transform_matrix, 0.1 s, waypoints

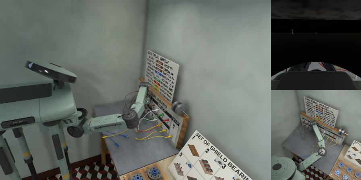R 797 99 79, 14 0 -99, 0 -100 0, 11. Base. Camera 186 -874 867, 40 79 -46, 90 -42 7
matrix: 0.990 -0.005 0.139 0.797 -0.005 -1.000 -0.001 0.099 0.139 0.001 -0.990 0.079; gripper: 0.011
base: 0.000 0.000 0.000

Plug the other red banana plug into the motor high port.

matrix: 0.981 -0.005 0.194 0.805 -0.005 -1.000 -0.001 0.099 0.194 0.000 -0.981 0.077; gripper: 0.001
